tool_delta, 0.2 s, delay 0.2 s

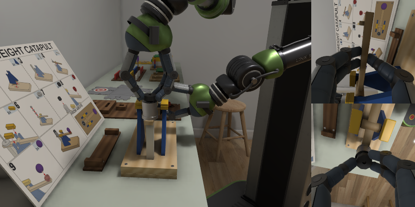R -13 131 468, 0 100 0, 96 0 26, 18, tips 0 -18 144, 12 16 146, -12 18 146. L 5 190 602, -100 4 7, 4 100 0, 4, tips 0 12 145, 12 -9 146, -12 -9 146. Base. Camera 1069, 0 31 95, 100 0 0

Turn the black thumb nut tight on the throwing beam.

R499500500500500513484t500518492i500483493m500484494 L500500500500500500496t500479490i500517492m500518491 B500500500
